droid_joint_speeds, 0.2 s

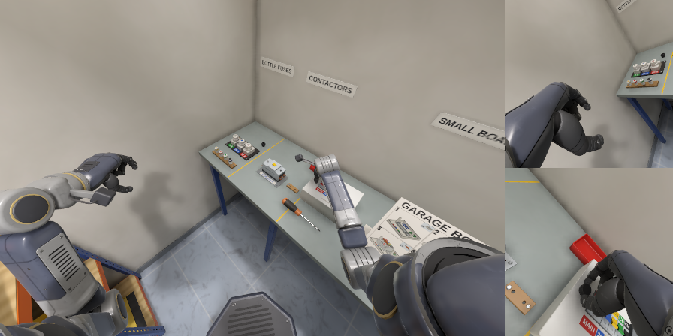R joints 43 31 -40 78 -5 -71 39, 566 -386 96, 2 -3 -100, 77 -64 3, 6, tips 11 31 124, 17 61 125, 7 44 67, -10 40 59, -21 40 54. L joints 50 31 -24 126 39 -94 -6, 467 284 346, 38 -6 -92, -91 14 -39, 32, tips 15 -15 125, 15 -78 126, 7 -44 74, -10 -40 66, -22 -39 59. Torso joints 685. Base. Camera 112 -11 725, 66 -10 -74, -15 -99 0

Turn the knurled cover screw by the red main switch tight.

[0.00, 0.00, 0.00, -0.01, 0.00, 0.00, 0.00, 1.00, 0.000, 0.000, 0.000, 0.000, 0.000, 0.000, 0.000, 0.000, 0.000, 0.000, 0.005, -0.007, 0.000, 0.000, 0.000, 0.00, 0.00, 0.00, 0.00, 0.00, 0.00, 0.00, 0.67, 0.000, 0.000, 0.000, 0.000, 0.000, 0.000, 0.000, 0.000, 0.000, 0.000, 0.000, 0.000, 0.000, 0.000, 0.000, 0.000, 0.000, 0.000, 0.00]
